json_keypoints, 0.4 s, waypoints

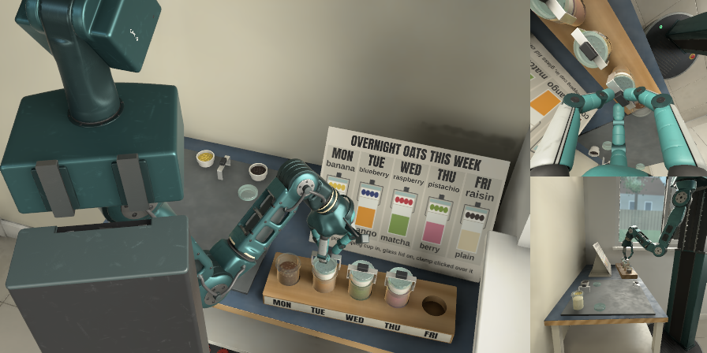R 246 -357 958, 0 -1 -100, -7 100 -1, 17, tips 0 -16 152, 15 9 152, -14 8 152. Base. Camera -588 -162 2012, 71 -5 -70, -9 -100 -2
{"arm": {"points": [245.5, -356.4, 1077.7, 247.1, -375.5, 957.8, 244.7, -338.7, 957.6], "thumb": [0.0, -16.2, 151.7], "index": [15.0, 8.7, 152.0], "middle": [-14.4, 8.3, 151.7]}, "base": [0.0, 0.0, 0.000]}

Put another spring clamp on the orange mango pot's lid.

{"arm": {"points": [245.9, -356.4, 1068.3, 247.0, -367.9, 948.4, 245.6, -346.6, 948.2], "thumb": [0.0, -14.1, 150.8], "index": [9.1, 4.7, 149.1], "middle": [-11.8, 8.0, 151.4]}, "base": [0.1, 0.0, 0.000]}
